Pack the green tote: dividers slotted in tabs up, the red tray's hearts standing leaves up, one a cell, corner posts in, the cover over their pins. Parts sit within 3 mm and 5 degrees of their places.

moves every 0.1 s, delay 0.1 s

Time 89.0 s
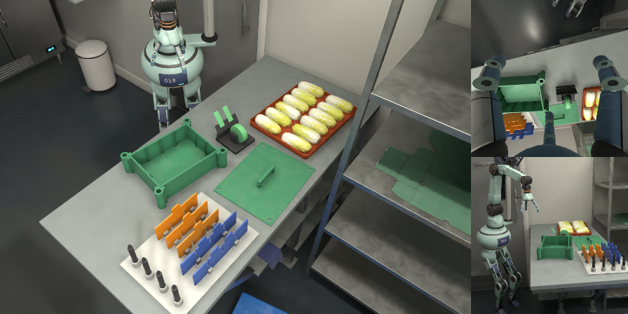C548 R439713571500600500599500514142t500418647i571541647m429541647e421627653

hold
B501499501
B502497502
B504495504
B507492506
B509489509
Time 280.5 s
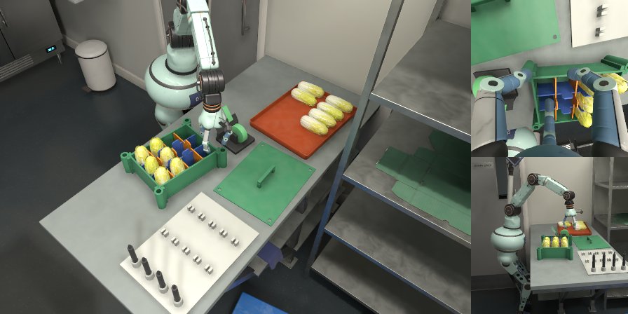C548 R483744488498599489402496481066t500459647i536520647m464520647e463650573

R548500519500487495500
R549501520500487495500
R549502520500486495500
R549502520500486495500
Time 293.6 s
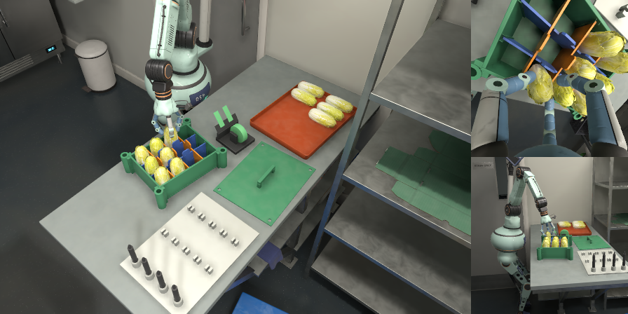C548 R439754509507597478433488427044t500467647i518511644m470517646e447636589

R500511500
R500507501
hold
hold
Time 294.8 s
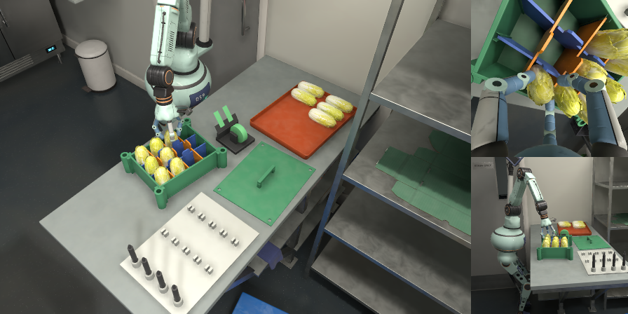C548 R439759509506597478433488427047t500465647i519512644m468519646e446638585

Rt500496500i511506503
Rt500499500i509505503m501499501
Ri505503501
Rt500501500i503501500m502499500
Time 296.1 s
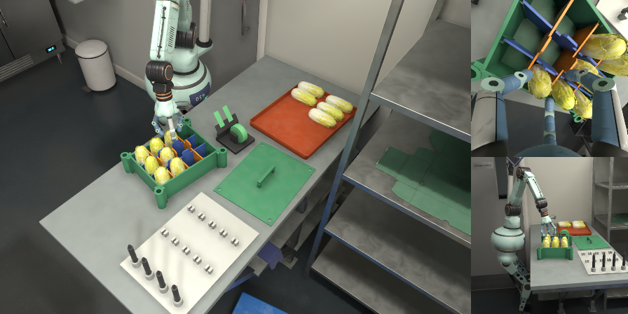C548 R440752509508597479434489425062t500461647i533519646m466520646e447636588

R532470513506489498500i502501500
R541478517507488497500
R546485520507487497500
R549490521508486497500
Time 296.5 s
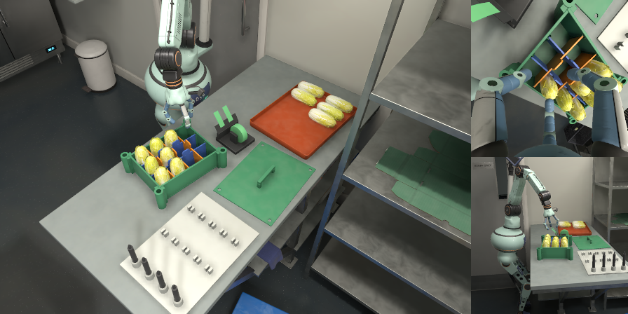C548 R455741516513598488447497415066t500459647i535520646m465520646e450633596

R548493520508486497500
R549495520507487497500
R549497521507487497500
R550498522508486496500
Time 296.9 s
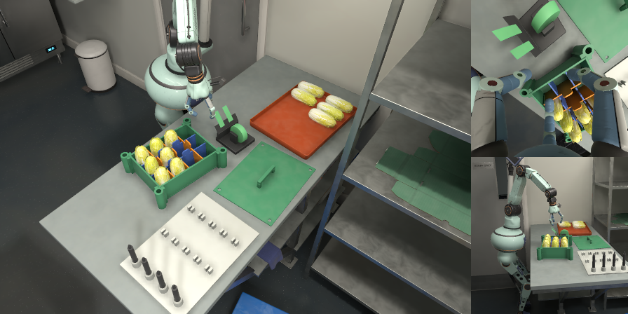C548 R475738525517599501465507407066t500459647i535520646m465520646e454632599

R549500521508487496500
R549501521508487497500
R550502521507487497500
R549503521507487496500
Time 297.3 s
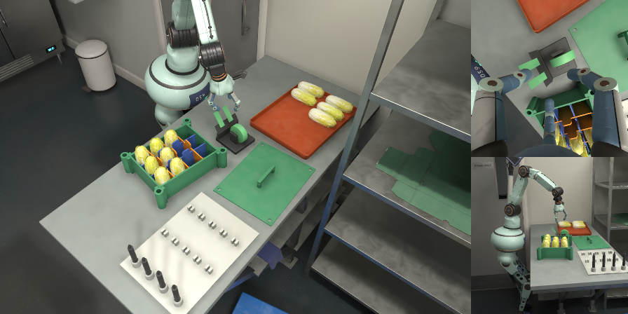C548 R494737534519597514482518403066t500459647i535520646m465520646e460634597

R549503522507487496500
R548504522507487497500
R548505522508487497500
R548506521508487497500
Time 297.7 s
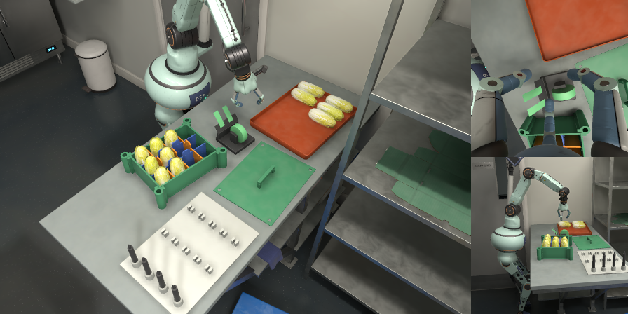C548 R518739545518594530504529405066t500459647i535520646m465520646e468638594

R547507522507487497500
R548508523507487496500
R548508523507487496500
R547509523507487497500
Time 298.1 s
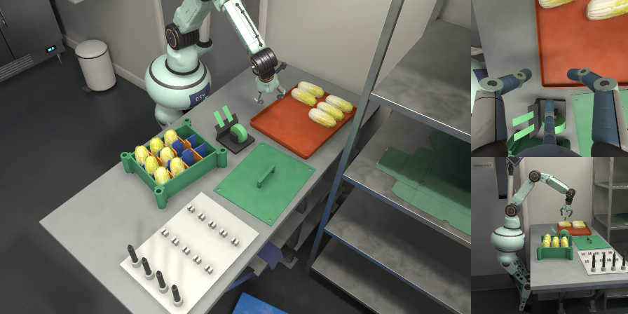C548 R538741555515589543524539411066t500459647i535520646m465520646e479645589

R547510523507488497500
R546511523508488497500
R545512523508487497500
R546515524507487497500
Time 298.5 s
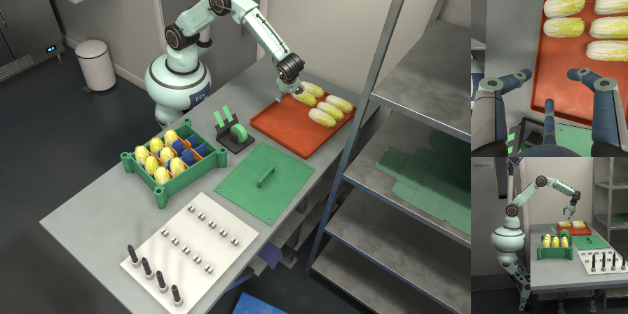C548 R558745565508583555542547422066t500459647i535520646m465520646e493656585

R545517525507488497500
R542518525507488497500
R539521525507488496500
R536526526507488496500
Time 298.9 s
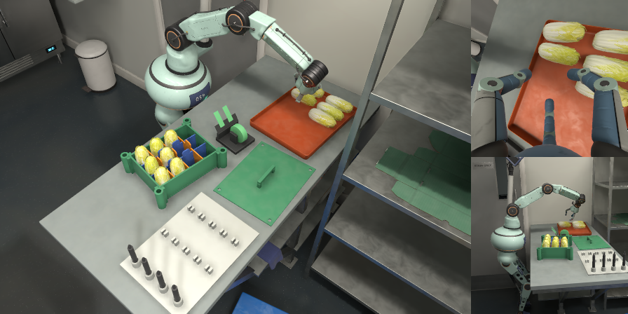C548 R577753576500577564558552437066t500459647i535520646m465520646e508674584

R529529525507488497500
R520530522506490498500
R511527518504494498500
R504519512502497499500
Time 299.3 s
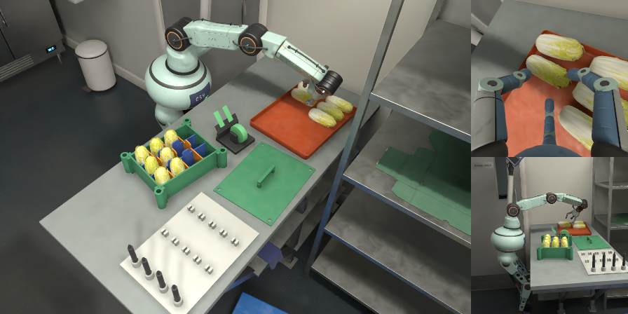C548 R588765587491571570568555452066t500459647i535520646m465520646e520697585

R500510506
R499504501500500499500
R500501500
R500500500500500500500
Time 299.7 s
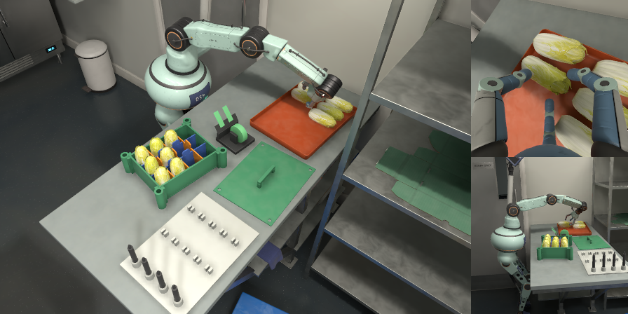C548 R588769589491570570570555454066t500459647i535520646m465520646e521701586

hold
hold
R500502501500499500500
R499506503
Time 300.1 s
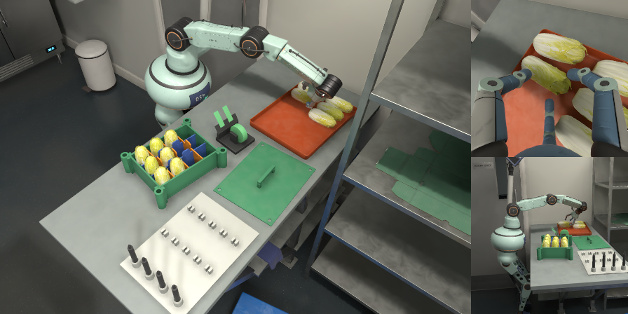C548 R588769589490570570570555454066t500459647i535520646m465520646e521701586

R498510506500498500500
R498513509
R498514509500499500500
R498513507
